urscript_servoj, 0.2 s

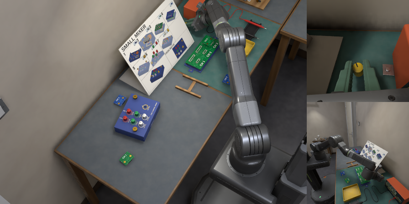R joints 49 79 25 57 56 97, 698 -552 42, 81 13 -58, 16 -99 0, 16. Torso joints 450. Base. Camera -75 752 1652, 34 -41 -85, -83 -56 -6
servoj([0.8556, 1.3783, 0.4349, 0.9913, 0.9830, 1.6877])
rq_move(217)
set_torso([0.450])
set_base([0.000, 0.000, 0.0000])

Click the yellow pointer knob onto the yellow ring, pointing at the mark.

servoj([0.8741, 1.2733, 0.5425, 0.9858, 0.9970, 1.6927])
rq_move(255)
set_base([0.000, 0.000, 0.0003])
